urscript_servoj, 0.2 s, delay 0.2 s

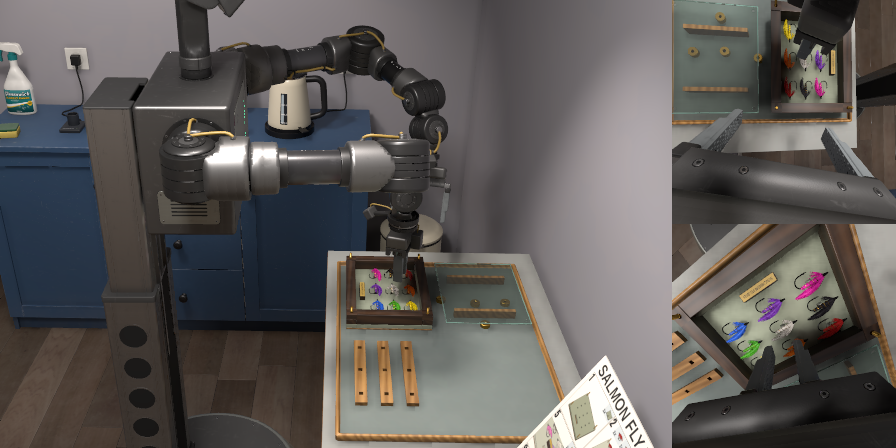R joints 90 -2 -111 88 -69 1 19, 484 -4 903, 0 0 -100, 34 94 0, 27. L joints 95 31 -108 93 -56 19 51, 539 148 972, -10 -39 -91, -97 24 1, 110. Torso joints 795. Base. Camera 290 -1491 1850, 3 88 -48, 100 -2 1
servoj([1.5764, -0.0271, -1.9377, 1.5336, -1.2059, 0.0169, 0.3397]) # right
rq_move(192) # right
servoj([1.6494, 0.5378, -1.8805, 1.6200, -0.9824, 0.3313, 0.8955]) # left
rq_move(0) # left
set_torso([0.795])
set_base([0.000, 0.000, 0.0000])

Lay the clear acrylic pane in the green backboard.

servoj([1.5611, 0.0661, -1.9066, 1.3693, -1.2422, 0.0546, 0.5338]) # right
rq_move(91) # right
servoj([1.6482, 0.2726, -1.9809, 1.2478, -1.0965, 0.3114, 0.9155]) # left
rq_move(70) # left
